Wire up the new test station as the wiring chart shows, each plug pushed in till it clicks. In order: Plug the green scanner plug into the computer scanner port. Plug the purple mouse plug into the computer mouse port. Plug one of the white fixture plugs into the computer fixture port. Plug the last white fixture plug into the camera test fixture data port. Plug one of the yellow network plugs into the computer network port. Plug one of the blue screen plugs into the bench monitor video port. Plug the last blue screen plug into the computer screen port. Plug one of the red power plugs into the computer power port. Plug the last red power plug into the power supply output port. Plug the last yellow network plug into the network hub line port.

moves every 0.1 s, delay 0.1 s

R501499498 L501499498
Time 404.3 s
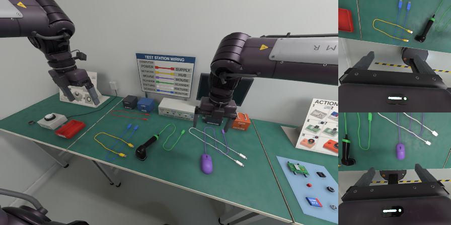C539 R541586327500600500598500478110e585508267 L412566346500600500597500478110e406498270

R501497498 L501497498
R501492499e498493502 L501491499e502492503
R501484499e498484502 L501483499e501484503
R501477498e498479502 L501477498e502479503
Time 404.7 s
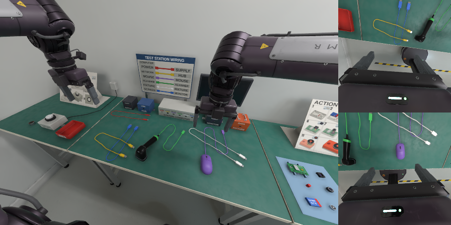C539 R541586327500600500598500478110e585508267 L412565346500600500597500478110e406498270

R500473498e497478501 L501473498e505477503
R501474499e497478501 L501473498e505477504
R501478499e498480502 L501477498e503479504
R501480498e498481502 L501479499e502480504
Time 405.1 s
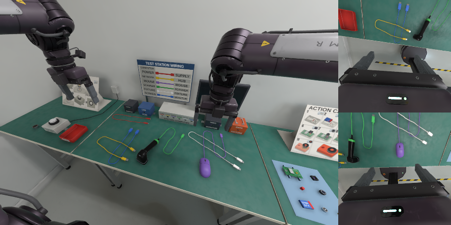C539 R541584328500600500598500478110e585507267 L412564346500600500597500478110e407497270

R500480498e498481502 L501479499e502480503
R501480499e499481502 L501480498e501480503
R501480498e499480502 L500480498e501480503
R501482498e499481502 L501481498e500481504
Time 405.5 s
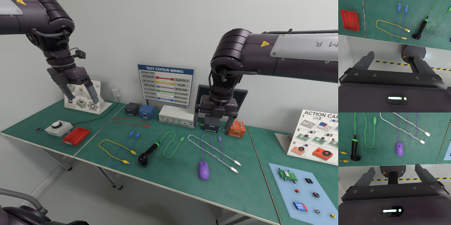C539 R541585327500600500598500478110e585507267 L412564346500600500597500478110e406497270

R501488498e500485503 L501487498e498485504
R501495499
L501499499
hold
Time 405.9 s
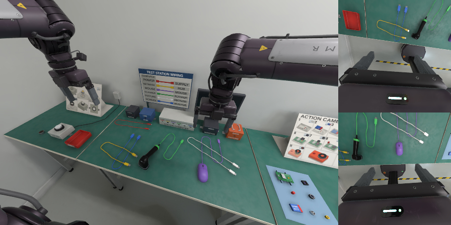C539 R541587327500600500598500478110e585508267 L412566346500600500597500478110e405498270

hold
hold
hold
L498498497501501501500
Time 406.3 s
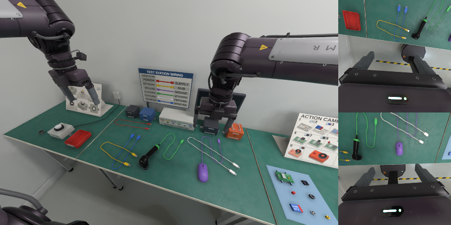C539 R541586327500600500598500478110e585508267 L412566346500600500597500478110e405498270

L493498497501502503500
L488498495502504505500
L482498493503506507500
L475497491504508509500
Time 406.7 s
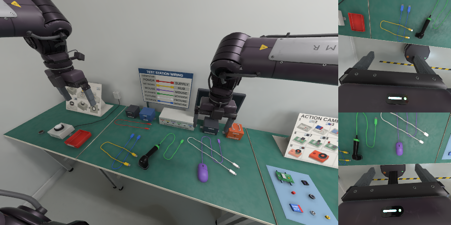C539 R540586327500600500598500478110e585508267 L406566344493600503596507472110e404497266

L471496489505510511500
L467496487505512513500
L464497485504513514500
L463497484504514516500
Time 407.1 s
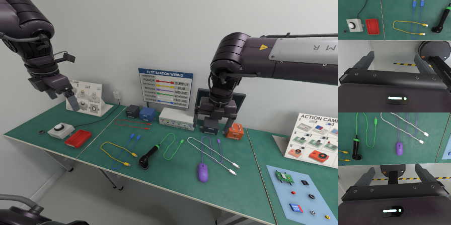C539 R541586327500600500598500478110e585508267 L392565340477596513586526457110e399498256

L463498484504515517500
L465499483503516517500
L467502482503516517500
L470512484504512514500
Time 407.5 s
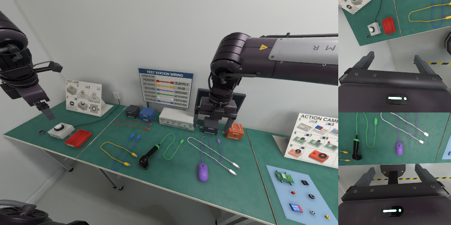C539 R541586328500600500598500478110e585508267 L376565333458587526564549441110e394501242

L476530489506505506500
L485550495509496495500
L496564500510488486500
L507569502509485481500
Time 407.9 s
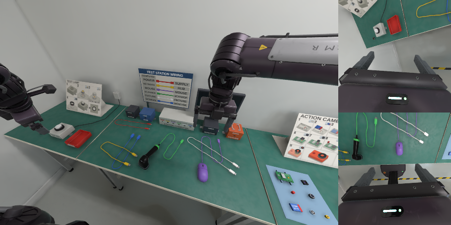C539 R541586328500600500598500478110e585508268 L369585331461585534569552449110e384513236

L517568503508485481500e477536508
L525563503507486482500e480536510
L531558502506486482500e484534512
L533554500505486483500e487531513
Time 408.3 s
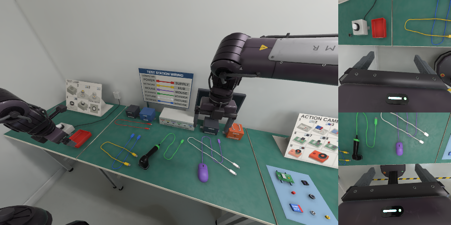C539 R541586328500600500598500478110e586508267 L378614333478590537590533472110e376528239

L534550500503486483500e489529515
L533544499501487484500e492526517
L530538497500488486500e494523514
L527532496500489489500e496519513
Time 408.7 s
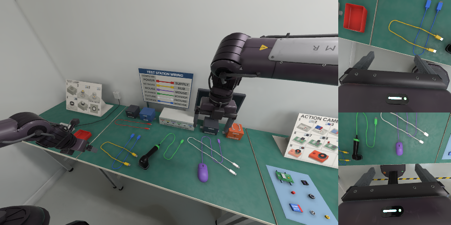C539 R541586328500600500598500478110e586508267 L392635333492593536599511492110e372539245

L523524496499491491500e497514511
L517517496499494493500e498512509
L511510497500496496500e499507506
L505504498500498498500
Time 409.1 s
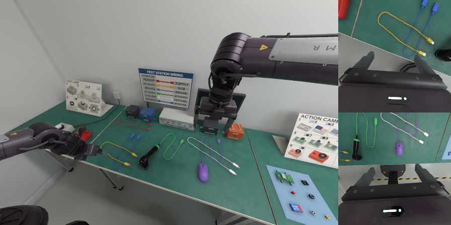C539 R541586328500600500598500478110e586508267 L400643332499594534600500503110e371543248

hold
hold
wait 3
L501498497
hold
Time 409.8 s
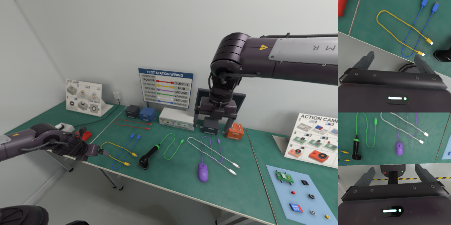C539 R541586328500600500598500478110e586508267 L400644332499594534600500503110e371543248

L501498498
hold
hold
B501499499
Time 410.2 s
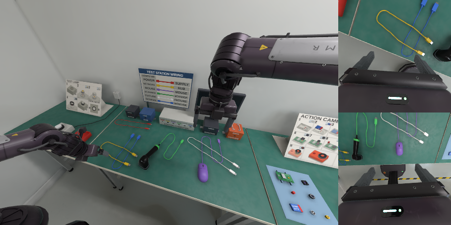C539 R541586328500600500598500478110e586508267 L400643331499594534600500503110e371543248

B504496491
B509490478
B514483464
B519476452
